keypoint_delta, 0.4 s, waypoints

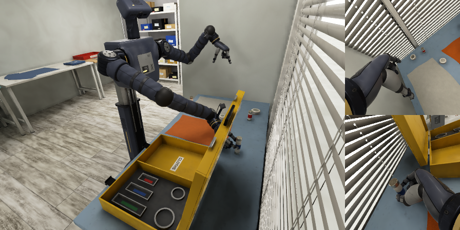R 286 568 684, 76 50 -41, -47 1 -88, 14, tips 15 25 124, 15 65 126, 6 43 74, -10 40 66, -21 39 60. L 328 276 1234, 0 100 0, -84 0 54, 72, tips 15 12 123, 15 -106 124, 6 -44 75, -10 -40 66, -21 -39 60. Base. Camera 622, -3 48 88, 100 7 0

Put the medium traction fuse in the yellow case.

R500494500493500488506500512t501517496i502484495m500500495r500500495l500500497 L500500500504500498497500502t500500500i500500500m500501500r500500500l500500501 B500500500
